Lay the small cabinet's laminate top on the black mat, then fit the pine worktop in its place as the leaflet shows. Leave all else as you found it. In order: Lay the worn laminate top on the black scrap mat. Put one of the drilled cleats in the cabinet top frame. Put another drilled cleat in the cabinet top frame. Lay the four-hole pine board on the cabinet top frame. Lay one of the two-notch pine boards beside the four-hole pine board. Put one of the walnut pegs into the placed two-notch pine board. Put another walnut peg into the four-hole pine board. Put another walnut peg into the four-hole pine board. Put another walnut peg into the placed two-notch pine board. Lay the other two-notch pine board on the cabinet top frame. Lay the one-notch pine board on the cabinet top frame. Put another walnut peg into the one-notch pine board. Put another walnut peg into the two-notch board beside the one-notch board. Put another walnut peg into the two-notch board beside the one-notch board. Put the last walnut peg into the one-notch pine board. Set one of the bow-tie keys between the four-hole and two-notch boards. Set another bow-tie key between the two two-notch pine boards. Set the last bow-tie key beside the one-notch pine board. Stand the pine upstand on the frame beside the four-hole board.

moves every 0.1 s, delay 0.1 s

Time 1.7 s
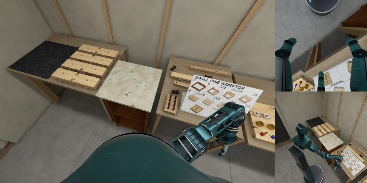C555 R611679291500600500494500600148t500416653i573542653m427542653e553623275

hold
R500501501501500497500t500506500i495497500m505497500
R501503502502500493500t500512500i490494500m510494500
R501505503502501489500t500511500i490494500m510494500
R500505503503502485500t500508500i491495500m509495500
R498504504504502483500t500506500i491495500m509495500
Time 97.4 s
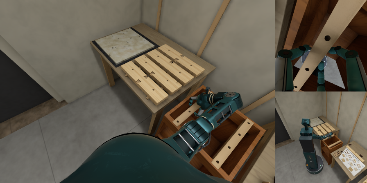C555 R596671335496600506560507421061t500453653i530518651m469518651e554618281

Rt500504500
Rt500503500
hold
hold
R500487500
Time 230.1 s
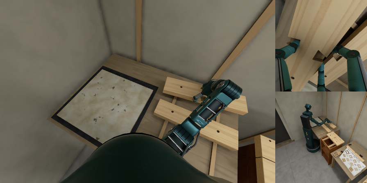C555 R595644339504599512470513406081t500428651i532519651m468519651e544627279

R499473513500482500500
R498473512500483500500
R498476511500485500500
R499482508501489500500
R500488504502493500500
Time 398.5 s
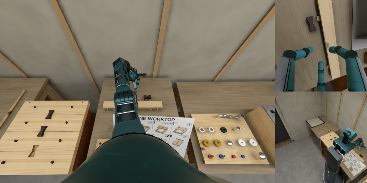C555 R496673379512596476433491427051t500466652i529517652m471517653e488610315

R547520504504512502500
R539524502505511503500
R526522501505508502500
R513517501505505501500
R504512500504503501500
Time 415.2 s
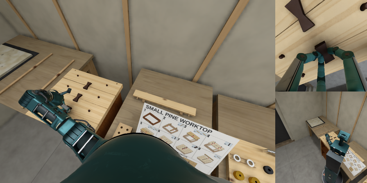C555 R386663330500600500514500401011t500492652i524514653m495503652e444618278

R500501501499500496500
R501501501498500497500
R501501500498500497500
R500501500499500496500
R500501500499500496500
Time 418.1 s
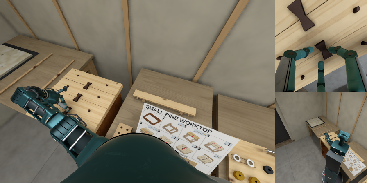C555 R385660330512599495514494401050t500466653i529517652m471517653e437608281

R500490500t500492500i507504500m493504500
R500494501t500486500i512507500m488507500
R500498500t500484500i515508500m485508500
Rt500483500i516509500m484509500
hold
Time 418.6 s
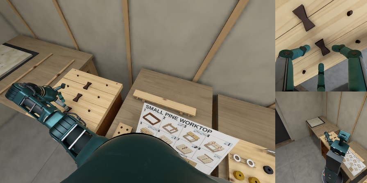C555 R385655330512599495514494401076t500453653i540523653m460523653e437607282

hold
hold
R500497500
R500492500e500492500
R500485500e501484500
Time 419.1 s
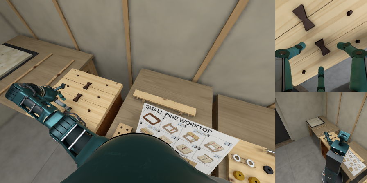C555 R385655330512599495514494401100t500442653i551529653m450529653e437607282

R500479500e501479500
R501474500e500479501
R500475500e500480501
R500480500e500481500
R500481500e501481500
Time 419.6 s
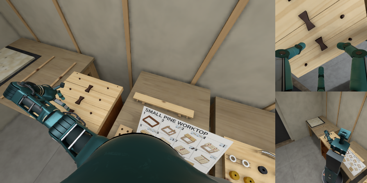C555 R385653330512599495514494401100t500442653i551529653m450529653e436607282

R500482500e501481500
R500482500e501481500
R500482500e501481500
R500481500e501481500
R500481500e501481500
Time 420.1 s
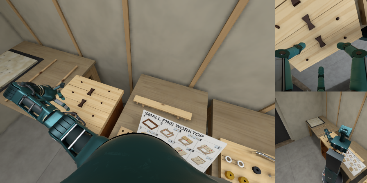C555 R385653330512599495514494401100t500442653i551529653m450529653e436607282

R500481500e501481500
R500483500e501482500
R500487500e501483500
R501494500e501490500
hold
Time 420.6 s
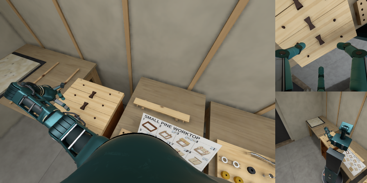C555 R385654330512599495514494401100t500442653i551529653m449529653e436607282

hold
hold
hold
R509501502500504500500
R520505505499509499500
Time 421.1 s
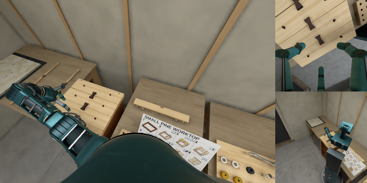C555 R386655330512599495513494401100t500442653i551529653m449529653e437607282

R532509509499513497500
R539510511499516496500
R542511511499518496500
R542512511500518496500
R543512510500518496500
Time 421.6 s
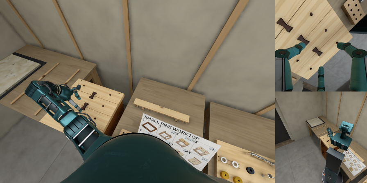C555 R405660335515598490485492402100t500442653i551529653m449529653e444614284

R543511510499518496500
R543511510499518497500
R543511510500518497500
R544512510500518496500
R544511510500518496500
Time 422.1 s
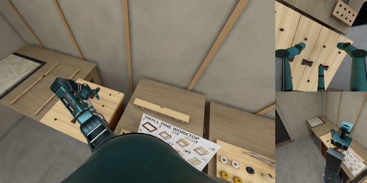C555 R428667341516597484452494413100t500442653i551529653m449529653e455621288

R544511509500518497500
R544511509500518497500
R544511509501518497500
R545511509501519497500
R545511509501518497500
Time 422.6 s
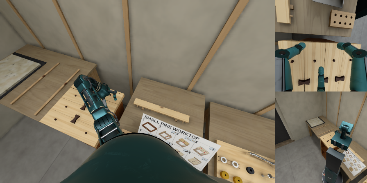C555 R452673346514597479424497435100t500442653i551529653m449529653e466626291

R545510508500518497500
R544510507500518497500
R544510507501518497500
R544510507502518497500
R544509507502518497500
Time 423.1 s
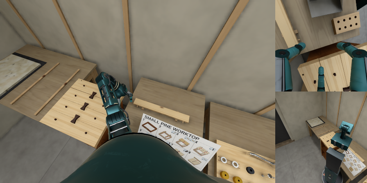C555 R477679350511596476406502465100t500442653i551529653m449529653e477627296

R544509506502518497500
R543508505502518498500
R542507504502518498500
R541507503502518498500
R541507502502518498500
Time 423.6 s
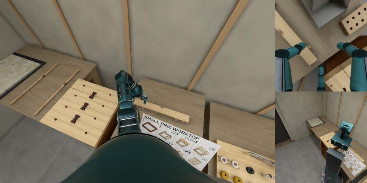C555 R500683353506597476400506499100t500442653i551529653m449529653e489626301

R540507502503518498500
R539507502503518498500
R538506501503518498500
R537507500503518498500
R536508500504518498500
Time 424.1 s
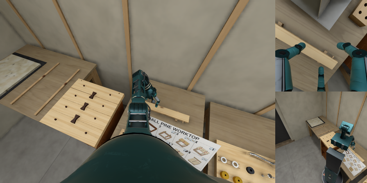C555 R522687354502598480406509533100t500442653i551529653m449529653e501622306

R534510499505517498500
R533511499505517498500
R529513498506517498500
R526514498507517498500
R520517498507516499500
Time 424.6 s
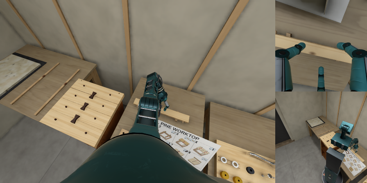C555 R539694353500599489423506563100t500442653i551529653m449529653e512617309

R515518499507514499500
R509515498505510499500
R504510499504506499500
R501506500502504499500e502495501
R500504499501502500500e502493504
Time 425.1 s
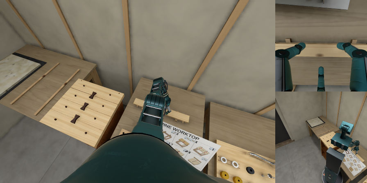C555 R545702353500600499437500578100t500442653i551529653m449529653e518613310

hold
hold
hold
R500502500e500502500
R500509500e500508501
R500517501e500515501
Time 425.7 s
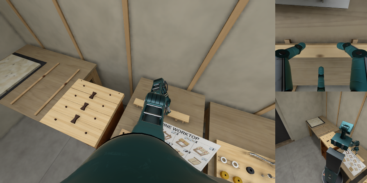C555 R545702353500600500438500578100t500442653i551529653m449529653e519612312

R500522501e500519502
R500524501e500520502
R500522501e500524499
R500515500e499521497
R500507499e500510498
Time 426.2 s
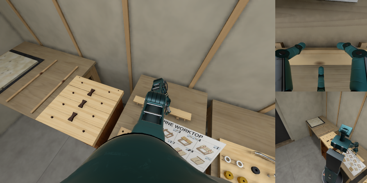C555 R545702353500600500438500578100t500442653i551529653m449529653e519611312

hold
hold
R500500500
hold
Rt500503500i498499500m502499500
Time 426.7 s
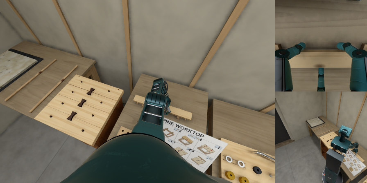C555 R545702353500600500438500578100t500442653i551529653m449529653e519611312

Rt500508500i493496500m507496500
Rt500511500i490494500m510494500
Rt500510500i490494500m510494500
Rt500502500i498499500m501500500
Rt500505499i492496499m508495499
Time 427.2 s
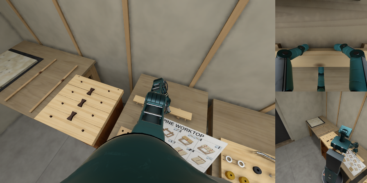C555 R545702353500600500438500578081t500452653i542524653m457525653e519611312

Rt500515496i480488495m522487494
Rt500525493i468482489m535480488
Ri472484490m535480488
Rt500517495m535480489
Rt500509497i484491494m533481491
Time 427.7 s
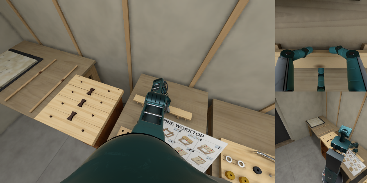C555 R545702353500600500438500578064t500466650i528516650m454527652e519611312

Rt500503499i491495497m529483493
Rt500499500i496498499m524486495
R500499500t500496501i499500500m520489497
R501494503t500496501i500500501m519489497
R502486507t500499501i498499500m521488497e500502499
R504476512t500504499i493496497m524486495e500498501
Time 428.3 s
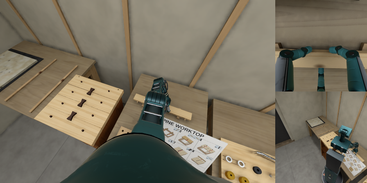C555 R546701354500600500438500578068t500462651i530517651m454527653e519610312

R504470515t500507498i490494496m526485494
R503466517500497500500t500506499i491495497
R500468516499493500500t500505499i492496498m525486495
R494473513498488501500t500504499i493496498
R487477510497483502500i494496498m524486495
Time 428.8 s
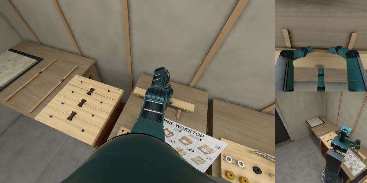C555 R547685362500600499432501573066t500463651i529517650m454527653e519607314

R479482506496481502500t500503499i495497498m523487495
R474484505496482501500
R470487503497482501500
R468489501497481502500t500504499i493496498m524486495
R465491499497481502500t500505499i492496498m525486495
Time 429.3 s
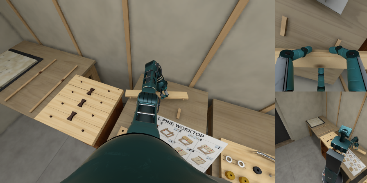C555 R534676364498600491411502546067t500462651i529517650m454527653e511612313

R463492499498481501500
R461494497498481500500
R460495496498482500500
R460495495498482501500t500504499i493496498m524486495
R460495494499481501500i494496498m523487495
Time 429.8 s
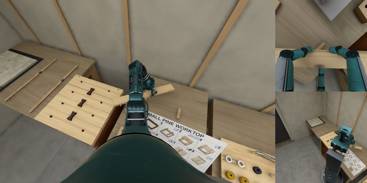C555 R513672363501599486401503511066t500462651i529517650m454527653e498620307

R460496492500481501500t500503499
R459496491500481501500i494497498
R459496490500481501500
R459497489501481501500t500504499i493496498m524486495
R460497488501481501500t500505499m525486495
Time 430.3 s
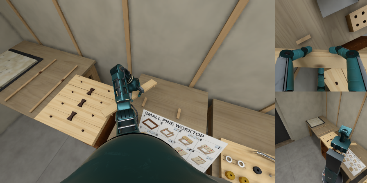C555 R491670358505599487403502475067t500462651i529517650m454527652e487627299

R460496488501482501500i492495498
R460496487501482501500
R460496487501481501500i493496498
R461497486501481502500t500504499m524486495
R461496486501481502500i494497498m523487496
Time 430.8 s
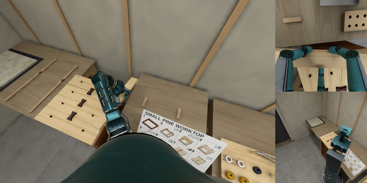C555 R469669351508599492418502442066t500462651i529517651m454527653e478632290

R461497485501481502500t500503499
R461497485501481502500
R462497485501481502500
R463498485500482502500t500504499m524486495
R463498484500482501500t500505499i493496497
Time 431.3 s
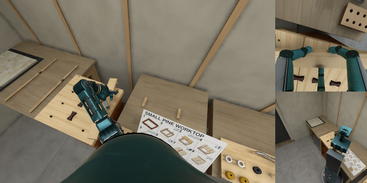C555 R447668343507600496444501417067t500462651i529517651m454527653e471634282

R463498484500481502500i492496497m525486495
R464499483500481502500
R465499483500481502500
R465499483500481502500
R465500483500481502500
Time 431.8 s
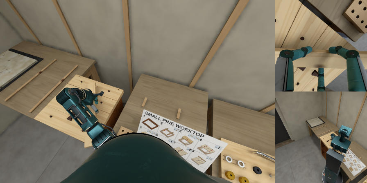C555 R427667334506600499477500403066t500462651i529517650m454527653e465634277

R465500483500481502500i493496498
R465500483499482502500
R466500482499482502500t500504499
R466500481500481502500m524486495
R466500481500481502500
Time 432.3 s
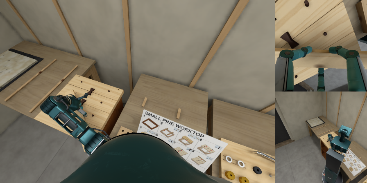C555 R408668325504600500513499401066t500462651i529517650m454527653e459633272

R467500482499481502500
R467500481499481502500
R467501481500482502500
R469501482500482502500
R472501483499483502500
